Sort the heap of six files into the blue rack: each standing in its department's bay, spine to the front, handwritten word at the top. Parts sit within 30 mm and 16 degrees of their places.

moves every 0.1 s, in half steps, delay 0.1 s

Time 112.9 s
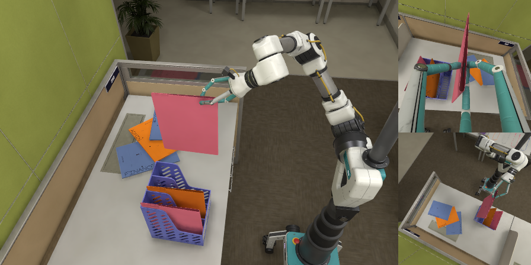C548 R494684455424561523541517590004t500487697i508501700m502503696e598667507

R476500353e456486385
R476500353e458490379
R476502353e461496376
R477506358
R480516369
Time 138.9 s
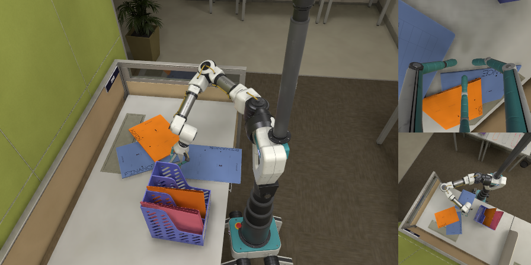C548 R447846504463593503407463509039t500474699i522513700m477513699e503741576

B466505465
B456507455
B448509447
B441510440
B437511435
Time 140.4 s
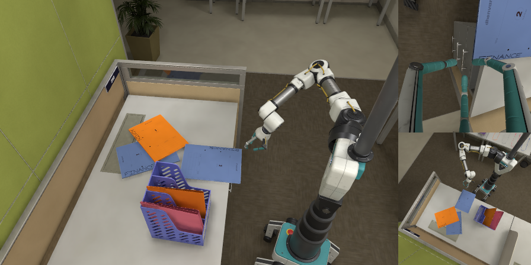C548 R562846532470593521425463554039t500474699i522513700m477513699e646741567

hold
hold
hold
hold
R503494490503488505500
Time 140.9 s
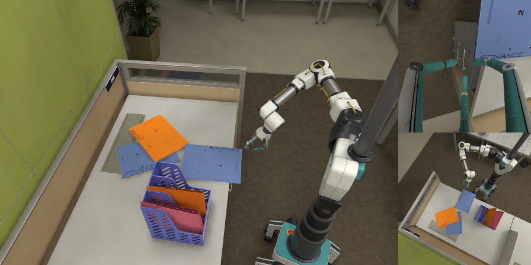C548 R562846533470593521425463555039t500474699i522513700m477513699e647741567

R504490485502476513500
R502486480506456523500
R495484480509440534500
R489490480510426545500
R485498479508420550500
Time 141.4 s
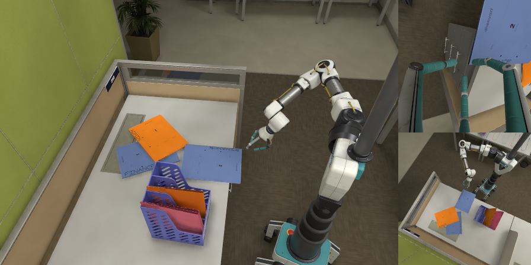C548 R561845530457589517420454538039t500474699i522513700m477513699e655741567

R483510478506416558500
R482522476504416559500
R481532478499420560500
R482534482498428556500
R482532489497442547500
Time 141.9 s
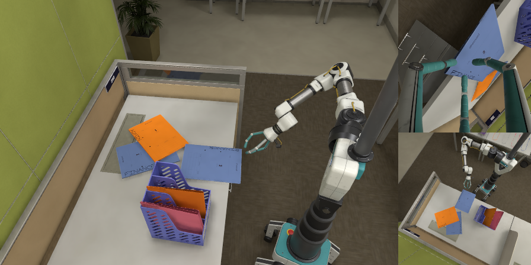C548 R555846524427567486433426494039t500474699i522513700m477513699e673744565

R488528490496456534500
R495516490498472520500
hold
R502500494499494504500
hold
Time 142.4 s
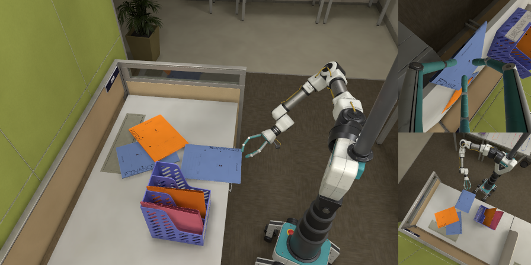C548 R553850521421550463455413479039t500474699i522513700m477513699e663744566

hold
hold
R490520491503500497500
R479540486505502491500
R468554480506502487500
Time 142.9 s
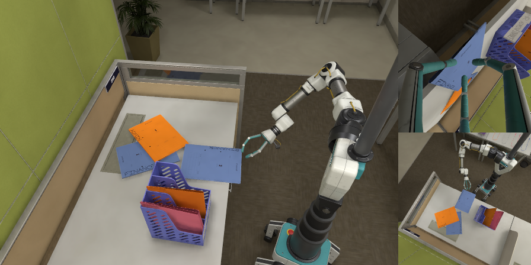C548 R552851520422549462456413479039t500474699i522513700m477513699e662744567

R463554477506502487500
R458538473
R456524473504500495500
R453510474
R455504476
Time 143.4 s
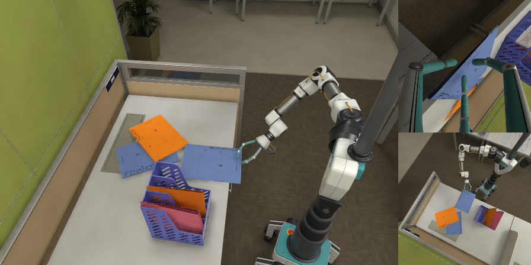C548 R545860516425555464450417476039t500474699i522513700m477513699e651750567

R468500480
hold
hold
R499498498t500502500i497498499m502499500
Rt500504500i495497499m504498500
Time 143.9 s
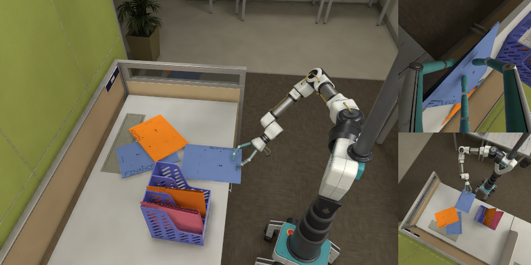C548 R539861514425556464449417476039t500474699i522513700m477513699e646753566

Ri495497500m504498500
Rt500504500i496498500m504498500
Rt500504500i497498500m504498500
Rt500504500i496498500m504498500
Rt500504500i496498500m504498500
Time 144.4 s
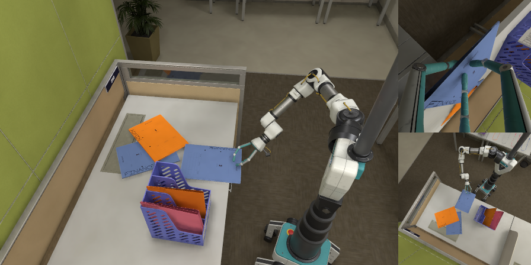C548 R539861514425556464450417476026t500480699i516509699m483510699e646753566

Rt500499500i496498500m504497500
Ri496498500m504497500
Ri496498500m504496500
Ri496498500m504497500
R501498496i496497500m504496500
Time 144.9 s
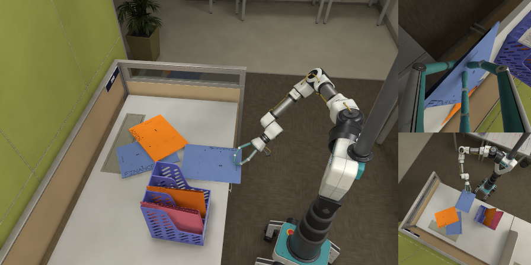C548 R539861514425556464450417476018t500479699i509506699m488508700e646753566

Ri496497500m505496500
Ri496497500m505496499
Rt500501500i495496500m505495499
Rm505495499
Rt500501500i496496499m505495499
R503500497500500500500i497496498m501497499
R503486497498500506500t500512496i485489492m513490493
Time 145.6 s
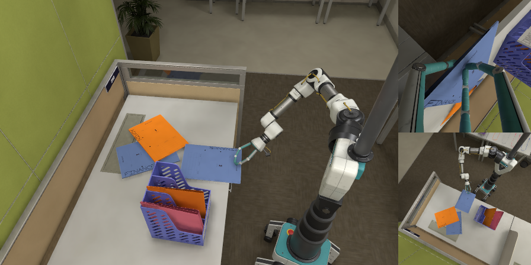C548 R539861514425556464450417476013t500477700i505505701m494506700e646753566

R504468499494500513500t500523492i473482485m526483486
R502446499492500519500t500530488i465478478m534478479
R501426496490500520500
R496398493489500522500i466480479
R490370491489500522500m532482481
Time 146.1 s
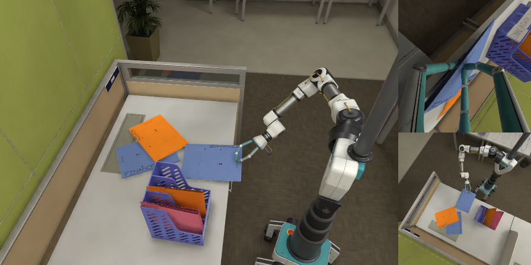C548 R539852514420546462458411480003t500483697i503501698m496502698e652753566

R488350490489500522500t500524491
R486338490489500522500
R485338487490500520500i467481480
R484342489490500520500
R477354493492506514500
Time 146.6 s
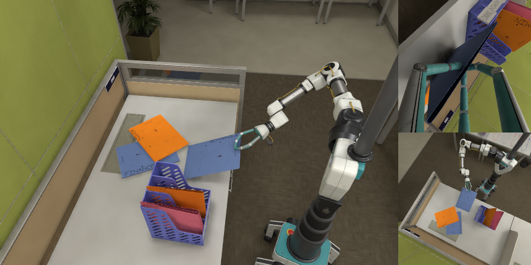C548 R536822512414531459472405487001t500487696i501502698m495500698e663744566

R469364499491512504500t500520493
R450368506486526490500
R433366514483538480500
R422360517478548475500
R418356516475554472500
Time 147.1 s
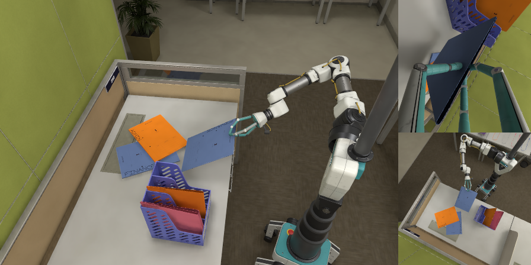C548 R527795514410531469468405500001t500488695i501502699m495501699e668735566

R420350510470556475500
R422346504467558478500
R424344497463560483500e405418489
R426340489460562486500
R429340479457564490500
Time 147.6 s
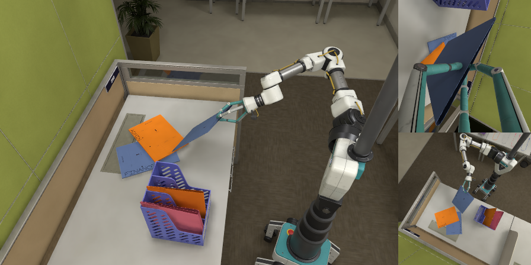C548 R510766519410543497459416534001t500488695i501502699m495501699e653721566

R432338470454564493500
R435340458451564496500e383396443
R438340447447566497500e383396430
R441344431444566498500e383392414
R444348419442566498500
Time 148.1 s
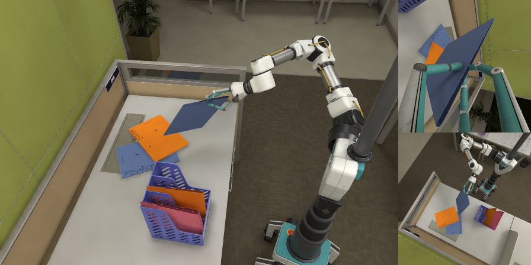C548 R497736514416551520479436574001t500488695i502502699m495501699e629700557

R449354404442566498500
R454360393441566495500
R460372380442564493500
R466382373445560490500
R475398378451554488500
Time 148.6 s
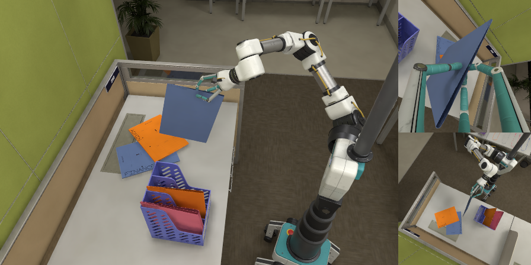C548 R488709496431565531516472595001t500488695i502502699m495501699e605681533

R482414389458548486500
R491436410468538489500
R495454432478528491500
R500472458
R500484479494508498500
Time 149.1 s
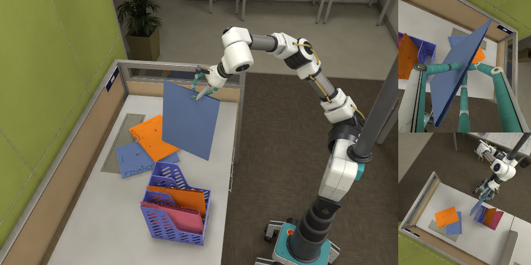C548 R485696477446578531542493591001t500487695i502502699m495501699e591672507

R503492490
hold
hold
hold
R499496498503488497500
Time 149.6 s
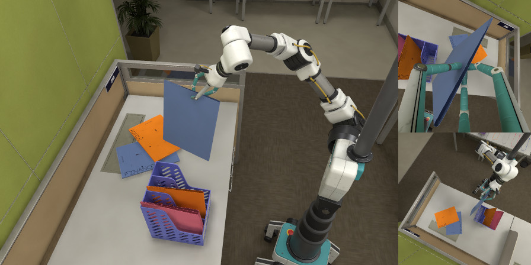C548 R486695476447579531544494590001t500487695i502502699m495501699e589672503

R495496496506474493500
R492496485509460490500
R487496465512454489500
R481498430510458488500
R476500395509468492500
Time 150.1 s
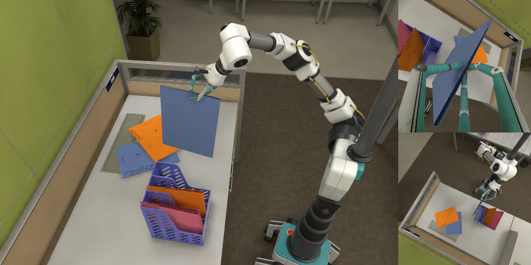C548 R484695473446581524524488596001t500487695i502502699m495501699e589673504

R473502369
R472506359
R479522373
R482546399
R485580437
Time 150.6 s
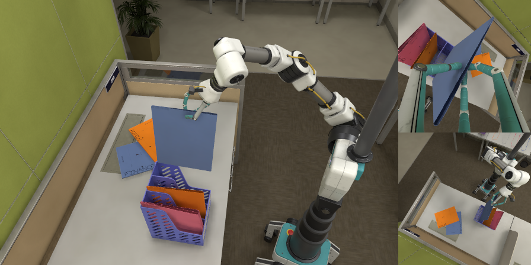C548 R479697449446582520513484598001t500487695i502502699m495501699e581674487

R486608469499500504500e481530528
R482628489501500504500e481536544
R480638496501500504500
R474642497501498504500
R471642498
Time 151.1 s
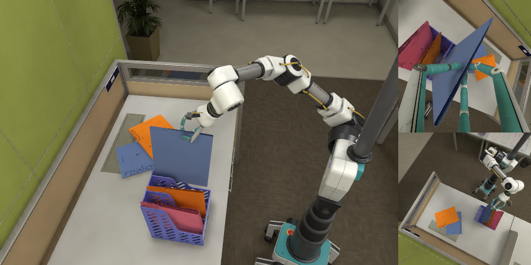C548 R475716444444580521514484598001t500487695i502502699m495501699e577679489

R471638498499500504500
R478630498
R487622496
R495616494
R499614496
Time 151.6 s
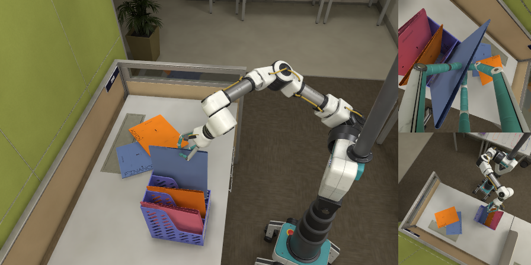C548 R469746444443579521514484598001t500487695i502502699m495501699e571689494

R499610496501498498500
R499610496499498496500
R499608496498498493500
R499596498498500493500
R499580498500500494500
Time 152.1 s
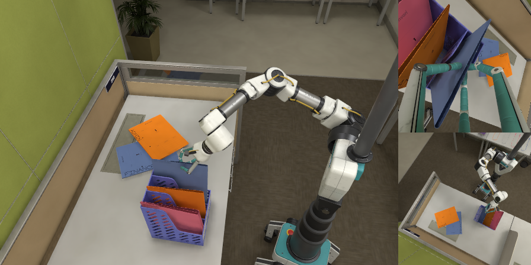C548 R469769444444581520513485598001t500487695i502502699m495501699e567699497

R499564498500500494500
R499550498500500494500
R499532498
R500516500
R505508512494500500500
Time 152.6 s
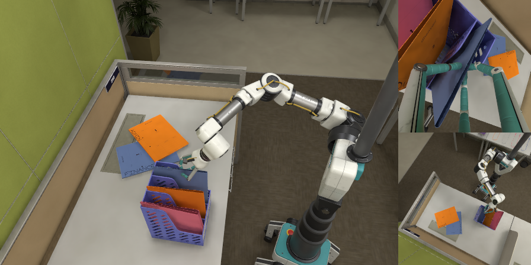C548 R468780444447583520512485598001t500487695i502502699m495501698e564705496

R507508527489500501500
R509508540487500502500
R510508543487500502500
R508508529e515506542
Re508502521
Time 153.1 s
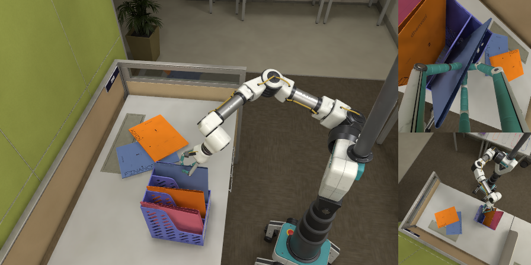C548 R469780449446583515513491599000t500488695i502502699m496501698e566706504

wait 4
R501498496500500500500
hold
hold
hold
R501498496
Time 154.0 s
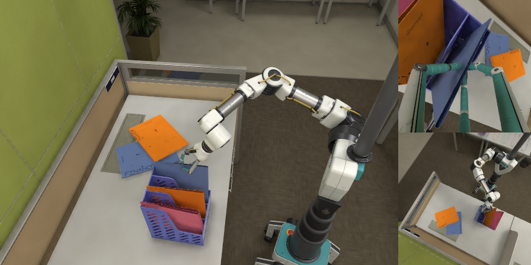C548 R469780451446583513513493599001t500488695i502502699m495501698e568706507

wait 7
Rt500516495i473484485m527485486
Rt500506498i489494495m511494495
Rt500499500i501500500m499500500
Rt500499500i501500500m499500500
Rt500498500i501500500m499500500
Rt500498500i502500500m499501500
Rt500495500i505503499m496503499
Rt500484503i517509500m486509500
Rt500485503i518510500m486509500
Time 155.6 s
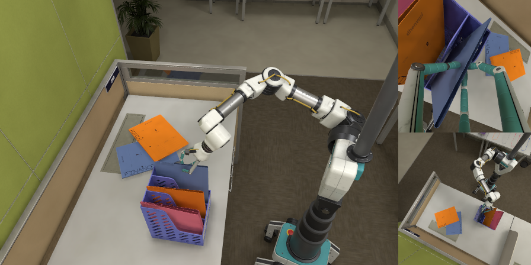C548 R469780451446583513513493599009t500483696i506504699m492503699e568706507

Rt500490503i513507501m489507501
Rt500499501
Rt500502500i501500500
Rt500503500
R502502499t500504500
R504504499501500498500
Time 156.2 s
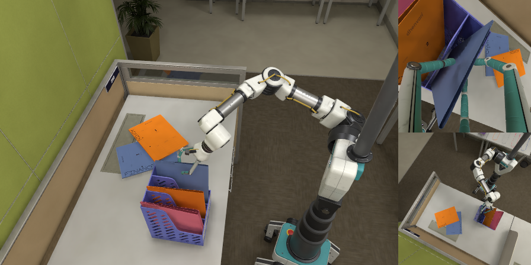C548 R469780451446583513513493599041t500471699i523513700m478513700e568706507

R504506499t500502500
R504502499
R511486499
R521470498
R530456498
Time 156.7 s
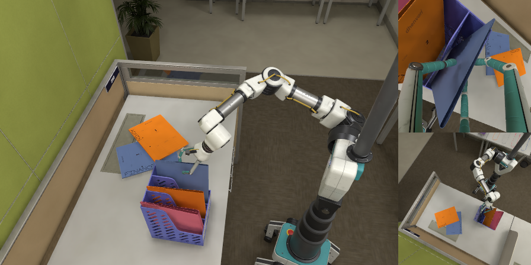C548 R470781451447584513513493599039t500473699i523513700m478513700e568706507

R537450496
R545448490
R554446485
R559450482
R558454481
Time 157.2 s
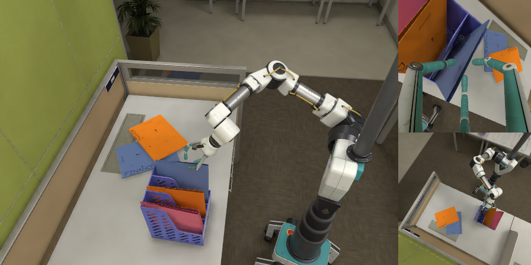C548 R479771450446583513513493599040t500473699i523513700m478513700e572700510

R542470485
R524482490
hold
hold
hold
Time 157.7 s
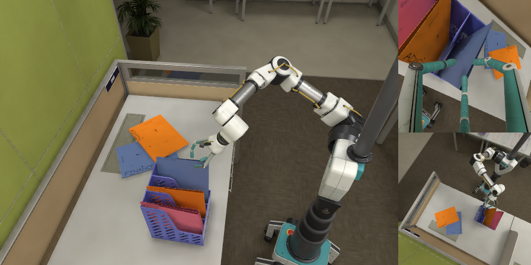C548 R485766449446583513513493599040t500473699i523513700m478513700e575696511

R507496519501500496500
R512496545505498491500
R520494583506498485500
R525494614510498480500
R531494636511500476500
R533496651514500473500e546504565
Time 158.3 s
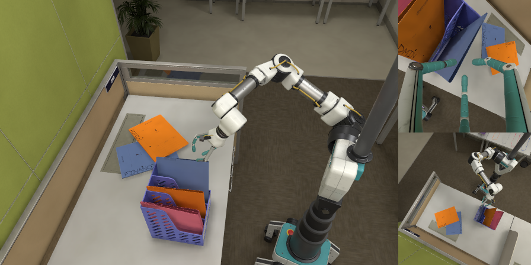C548 R488766459452586515512489599040t500473699i523513700m478513700e578696518

R533498658514500473500
R531500659515498471500
R529502658515498471500
R529506658515500471500
R529508658514500473500
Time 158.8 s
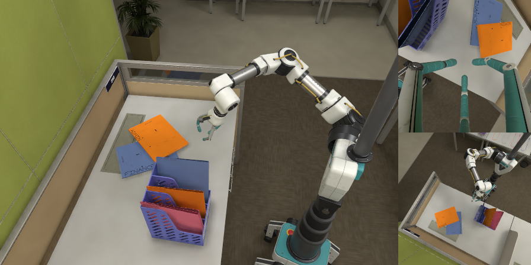C548 R495766491468592523508479597040t500473699i523513700m478513700e587698531

R530512661516500475500
R531516659516498475500
R531520659517498476500e530516534
R531526657517498478500e526516531
R531530657516498480500e523520530
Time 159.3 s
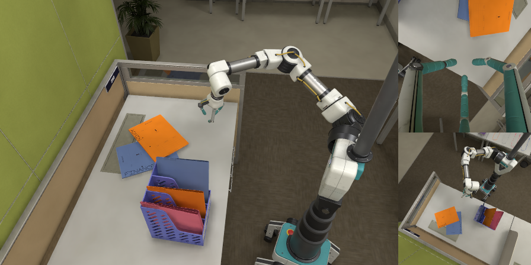C548 R501769524484594531502469595040t500473699i523513700m478513700e594701539

R532536655516496482500e523522530
R530544655515494484500e522530531
R531552653515494486500
R530560648514492487500
R530570646514490489500
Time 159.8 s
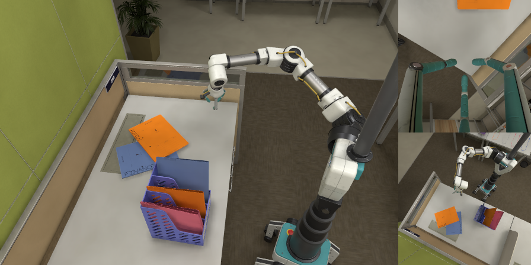C548 R508777556495591540495459591040t500473699i523513700m478513700e599705545

R529576642513488491500
R531586638512488493500
R530592632509486496500
R530602627509486498500
R529608621506484500500
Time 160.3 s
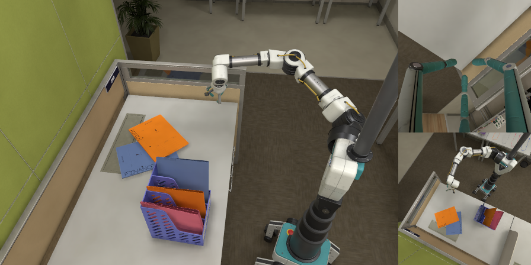C548 R513791583498588547486454587040t500473699i523513700m478513700e604715552

R527614616506482502500
R526620612503480503500
R526624605503478505500
R526626603500478506500
R524624597500478508500
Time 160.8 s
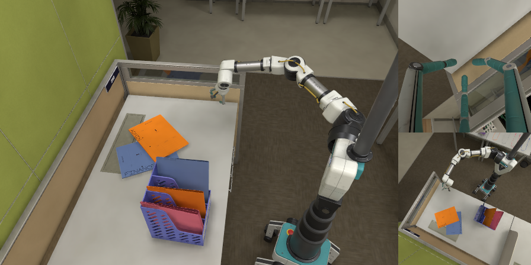C548 R517814607492587549476451584040t500473699i523513700m478513700e609729557

R524618588500480508500
R519600570500482506500
R516576553501486504500
R509544532
R506520514
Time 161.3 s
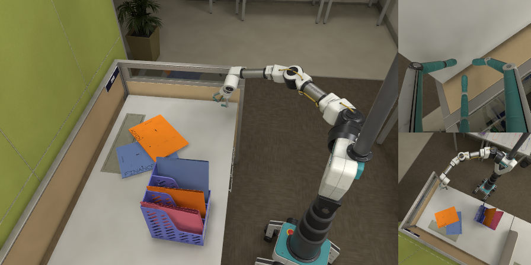C548 R521839626482587546466451580040t500473699i523513700m478513700e612744559

hold
hold
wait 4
R502496494
hold
hold
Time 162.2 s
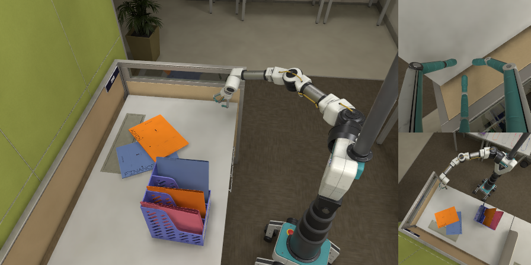C548 R522842628481587546465450579040t500473699i523513700m478513700e612746559

hold
B503500503
B511500510
B523500521
B534500532
B545500542
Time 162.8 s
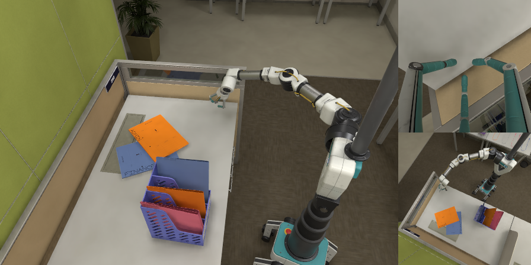C548 R511842627479587545463450578040t500473699i523513700m478513700e603746560

R501496496500500500500 B553500550
B560501556
B564501560
B565502561
R502494494 B564502560
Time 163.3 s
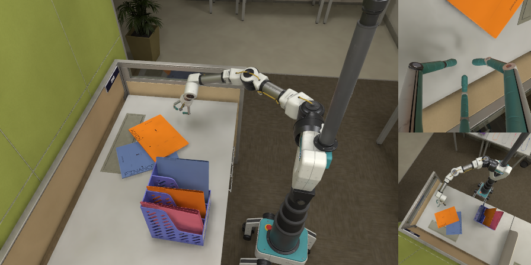C548 R447842611471587540449450570040t500473699i523513700m478513700e551746563

B560501557
B554501552
B547501545
B538500536
B526499525
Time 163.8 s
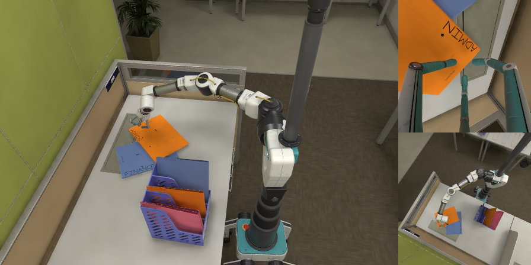C548 R389842583464587534436450559040t500473699i523513700m478513700e495746555

B513499513
hold
hold
hold
hold
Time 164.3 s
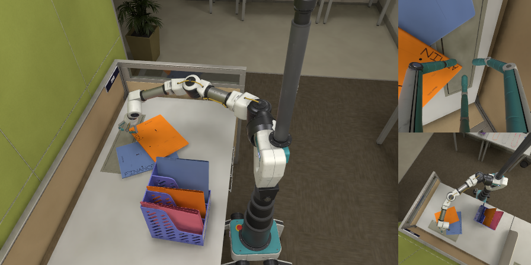C548 R371842572462587532433450555040t500473699i523513700m478513700e483746552

hold
hold
R497504497500488500500
R490516499500476500500
R485534500500468500500
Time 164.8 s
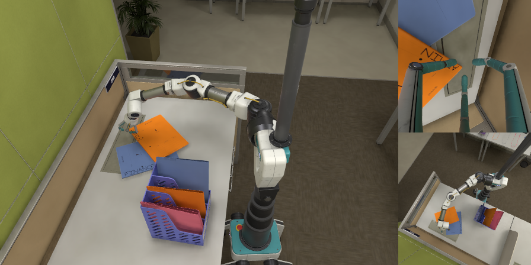C548 R371842572462587531433450555040t500473699i523513700m478513700e483746552

R485548500499466502500
R488560499499474502500
R496564499501484502500
R506554502
R518538509502500501500
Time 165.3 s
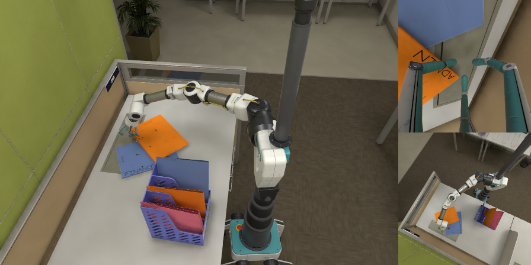C548 R367852572456587523423451540040t500473699i523513700m478513700e483755550

R533520524500506500500
R549508539500512500500
R565502554498520499500
R580498567498526499500
R592496571499530498500t500499501
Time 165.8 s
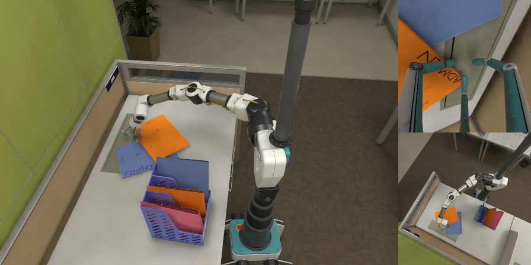C548 R373858577457587525425450544039t500474699i523513700m478513700e486757554

R600496571499532498500
R605496568499532498500
R609496563499532498500
R610496557499532498500
R615496550499532498500
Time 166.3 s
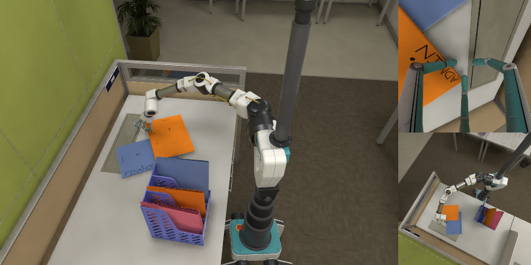C548 R392858592464587532435452559039t500474700i523513700m478513700e498751566

R616496544499532498500
R618496539497532497500e565478542
R620496533497532497500
R621498527497532497500
R625498520499532498500
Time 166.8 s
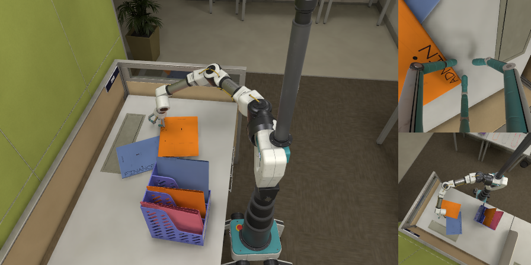C548 R415858602473588538449453572039t500474700i523513700m478513700e512745576

R625498514499530498500
R625496507499530498500
R627496501497530497500
R624496495496532499500
R622498490498530499500t500499499
